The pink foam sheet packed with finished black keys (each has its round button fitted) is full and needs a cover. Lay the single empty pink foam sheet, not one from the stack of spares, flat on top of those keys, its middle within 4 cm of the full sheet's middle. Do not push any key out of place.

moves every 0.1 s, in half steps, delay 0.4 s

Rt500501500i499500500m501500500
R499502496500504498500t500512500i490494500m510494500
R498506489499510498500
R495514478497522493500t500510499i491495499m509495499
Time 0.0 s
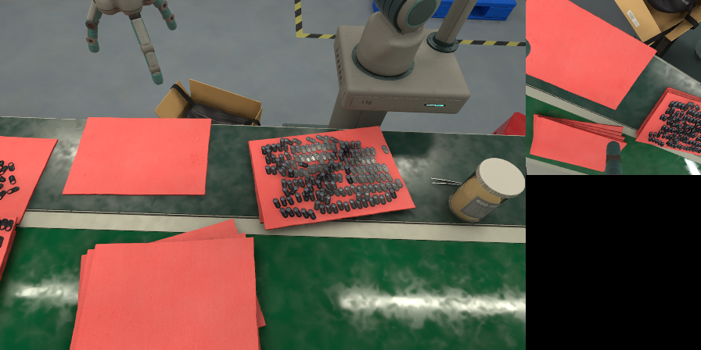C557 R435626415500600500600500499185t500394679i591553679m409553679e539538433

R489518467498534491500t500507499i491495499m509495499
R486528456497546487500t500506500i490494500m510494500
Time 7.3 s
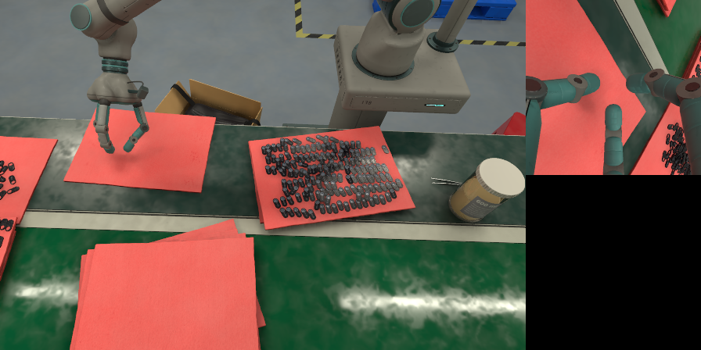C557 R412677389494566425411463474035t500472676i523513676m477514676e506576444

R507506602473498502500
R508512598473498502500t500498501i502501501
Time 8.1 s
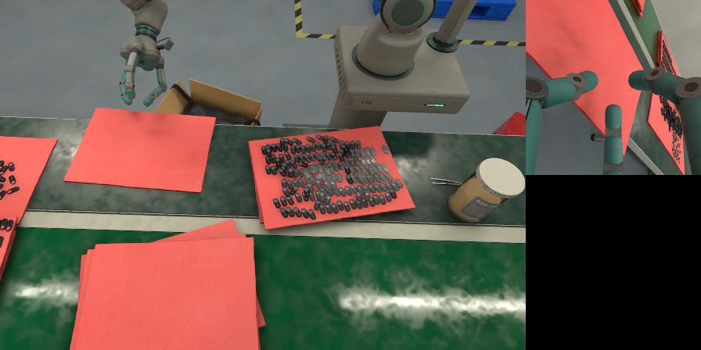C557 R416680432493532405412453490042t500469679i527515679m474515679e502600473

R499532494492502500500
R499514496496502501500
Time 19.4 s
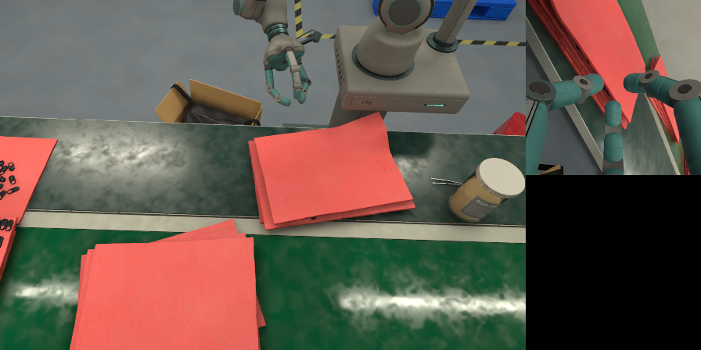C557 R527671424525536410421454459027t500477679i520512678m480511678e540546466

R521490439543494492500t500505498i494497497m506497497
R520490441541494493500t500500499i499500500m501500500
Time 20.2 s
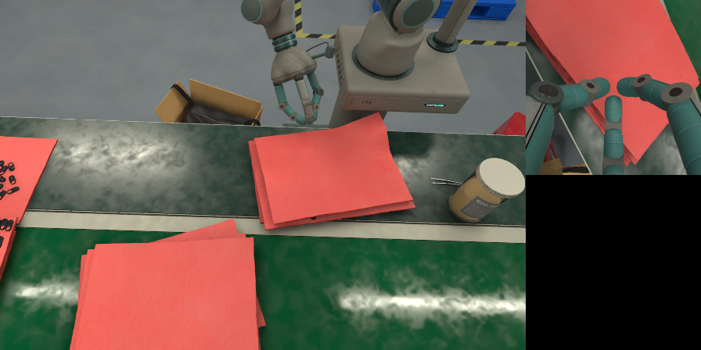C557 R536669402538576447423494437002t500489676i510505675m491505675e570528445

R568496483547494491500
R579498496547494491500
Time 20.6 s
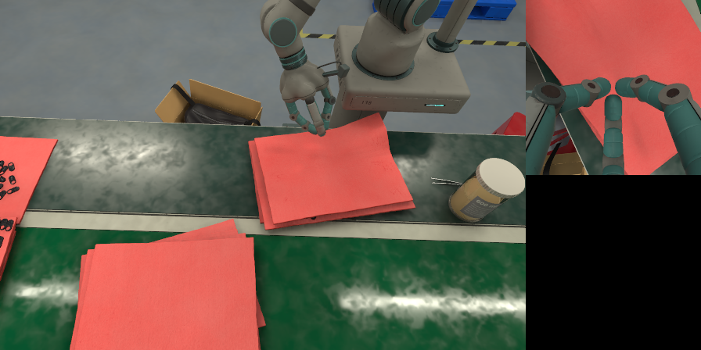C557 R545668395544586476426519435012t500484679i513508678m486508678e576526441

R585504516539496491500
R567508514530496493500
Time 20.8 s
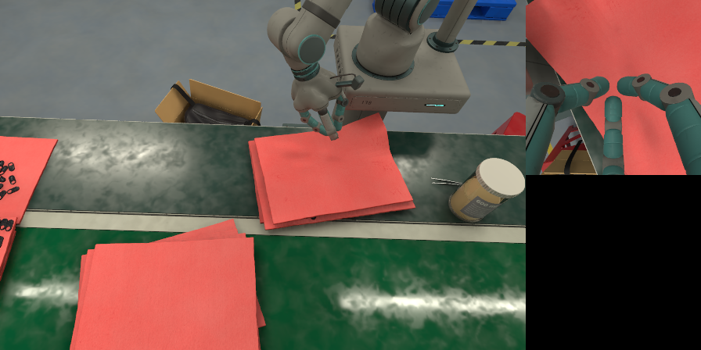C557 R554668395547588493429533438013t500484679i514508678m486508679e578526439

R547514511518498494500
R530524511507500496500
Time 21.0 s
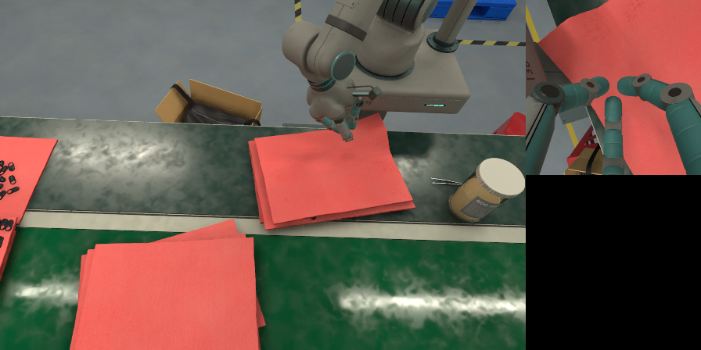C557 R564668397549587509431545444013t500484679i514508678m485508679e579526438

R517530508
R507528504
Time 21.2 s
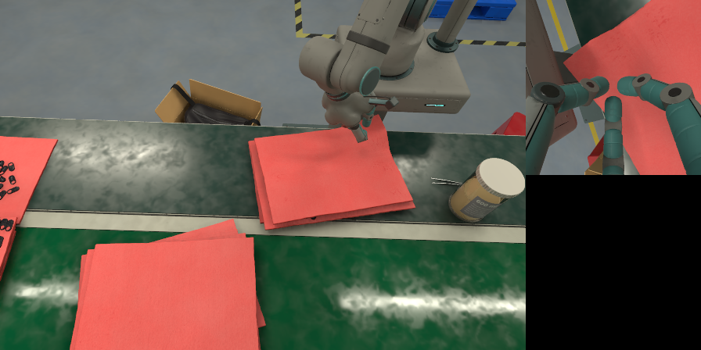C557 R572669399551584521433553449013t500484679i514508678m485508679e580526434

R504524501
R504522501
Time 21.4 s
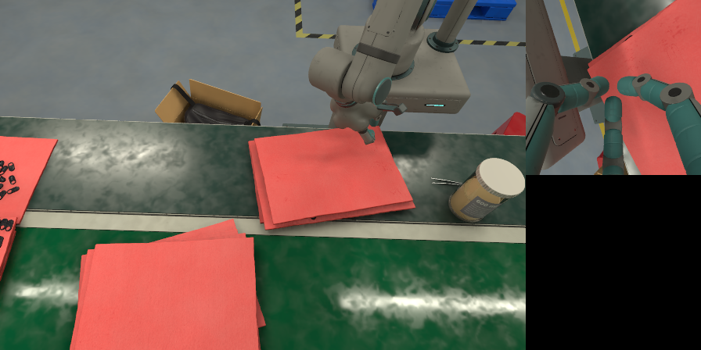C557 R575670400551582524433556450013t500484679i514508678m485508679e579527433

R502522500
R500520500
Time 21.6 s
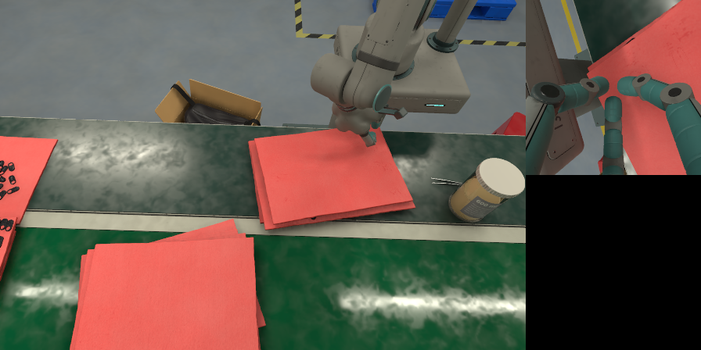C557 R576675401552582524434556451013t500484679i514508678m485508679e578528429

R502516500
hold
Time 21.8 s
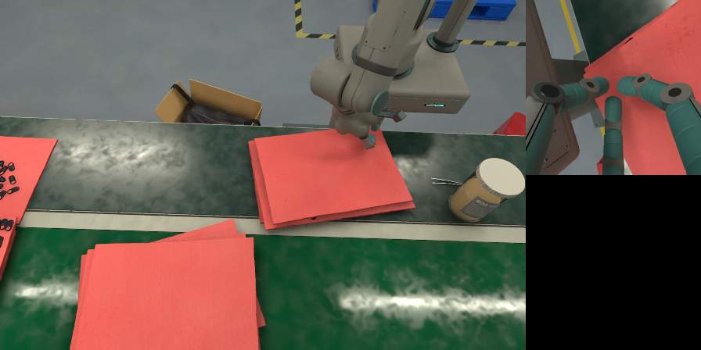C557 R577677401552582524434557451013t500484679i514508678m485508679e577529427

hold
hold
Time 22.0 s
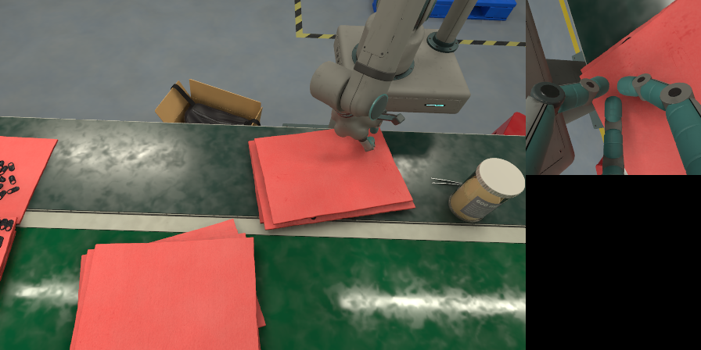C557 R577679401552582524434557451013t500484679i514508678m485508679e576530426

R499490498t500489500i510506500m491505500
R499478496t500484500i514508500m487508500
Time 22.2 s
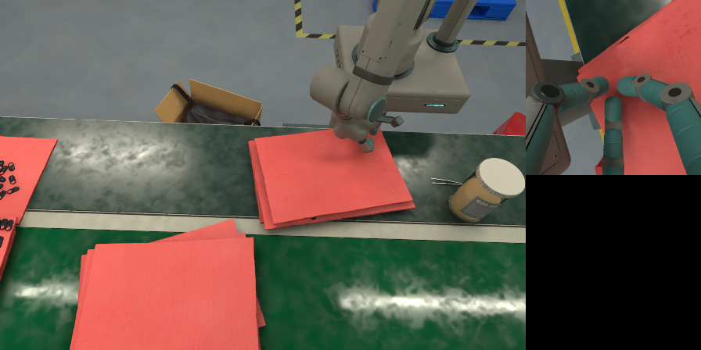C557 R577681401552582524434557451013t500484679i514508678m485508679e576531424

R498460491
R495446486
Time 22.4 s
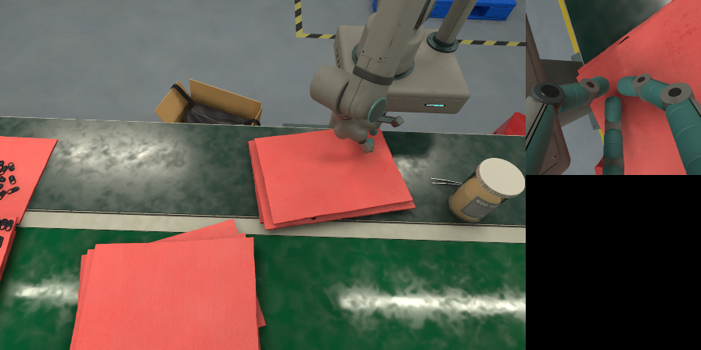C557 R577681401552582523434556451013t500484679i514508678m485508679e576531424

R483438477
R470434470
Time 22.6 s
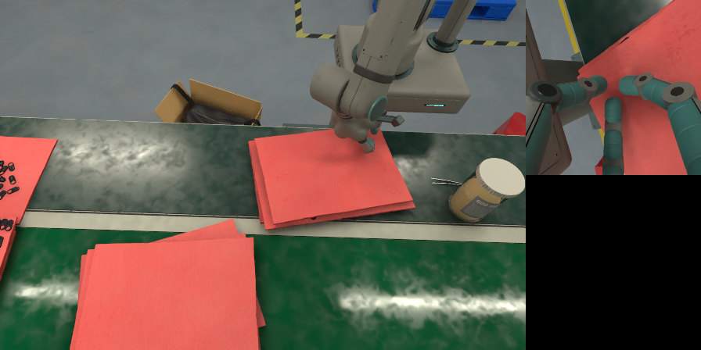C557 R577678400552582523434556451030t500474679i521512678m479512678e577530426

R459432464
R454436460
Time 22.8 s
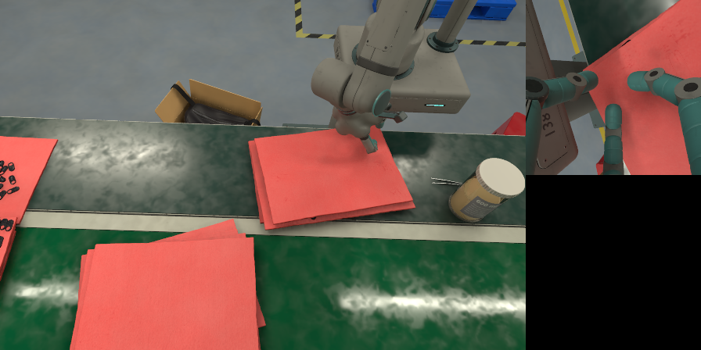C557 R577674399552582523433556451042t500469679i526515678m474515678e578529428

R457442465
R464450471
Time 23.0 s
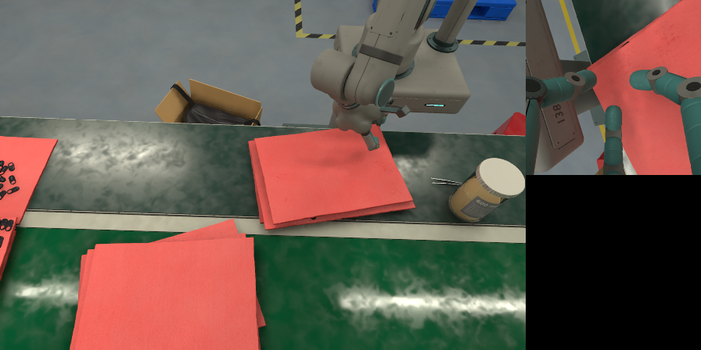C557 R573665395552582523433556451045t500468679i528516679m473516679e580526434

R474466478
R485480486
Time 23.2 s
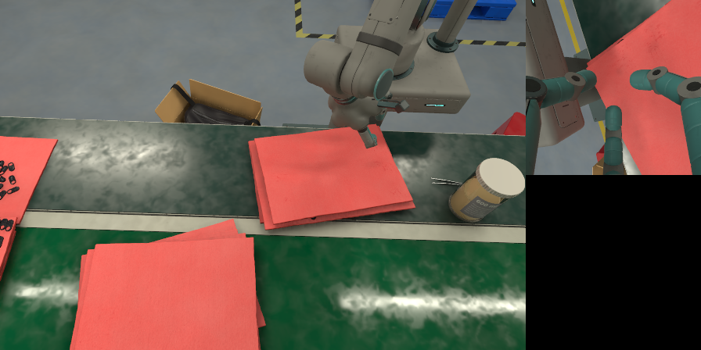C557 R568658391552582523433556451045t500468679i528516679m473516679e580526434

R493492494
R498498500
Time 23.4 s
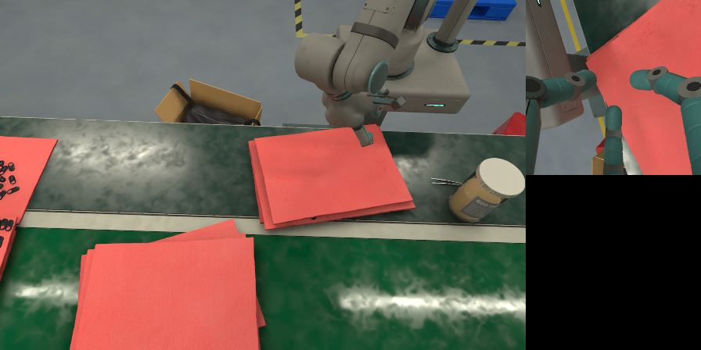C557 R564652388552582523433556451045t500468679i528516679m472516679e579525434

hold
hold
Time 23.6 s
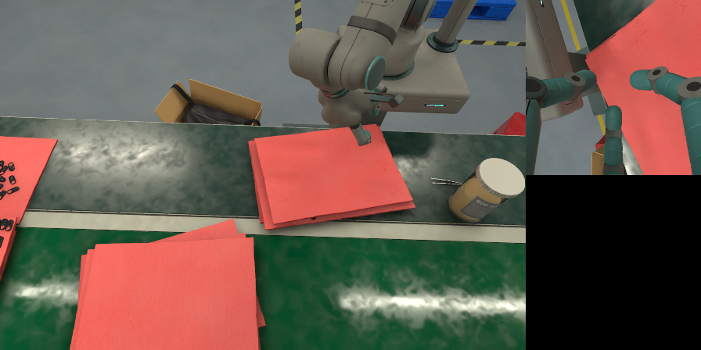C557 R562650386552582523434556451045t500468679i528516679m472516679e579525434

hold
hold
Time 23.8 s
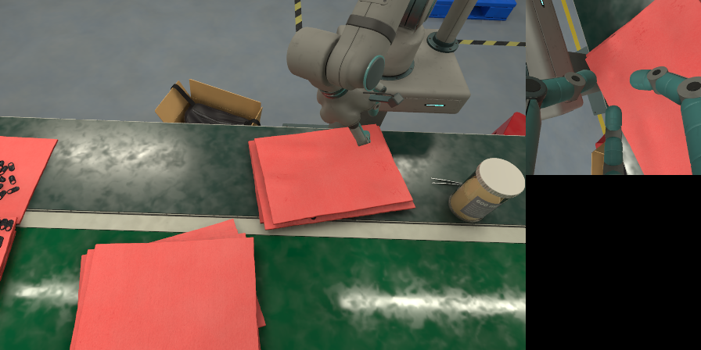C557 R562649386552582523434556451045t500468679i528516679m473516679e579525434

hold
hold
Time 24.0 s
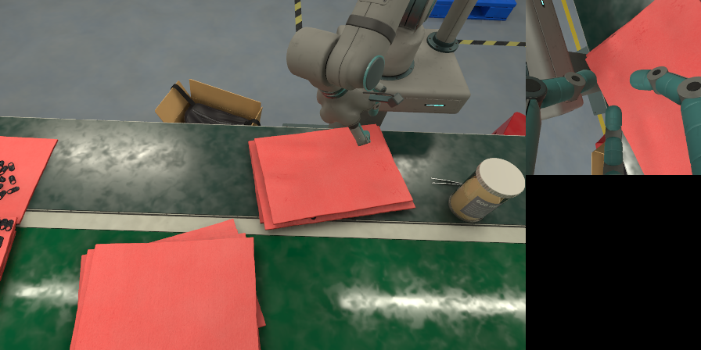C557 R562649386552582523434556451045t500468679i528516679m473516679e579525434

hold
hold
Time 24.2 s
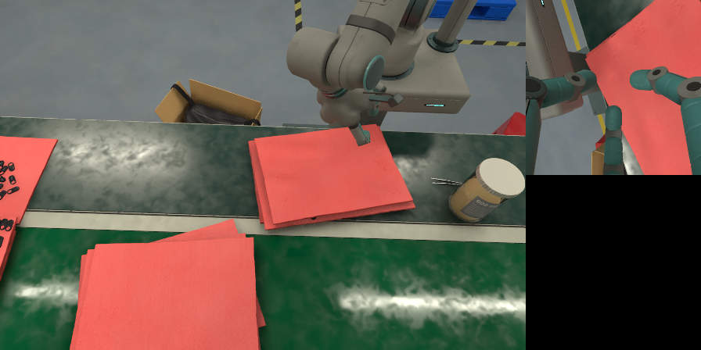C557 R562649386552582523434556451045t500468679i528516679m473516679e579525434

hold
hold
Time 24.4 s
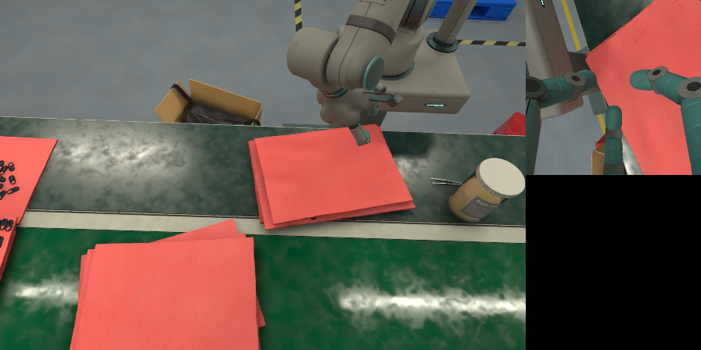C557 R562649386552582523434556451045t500468679i528516679m472516679e579525434

done
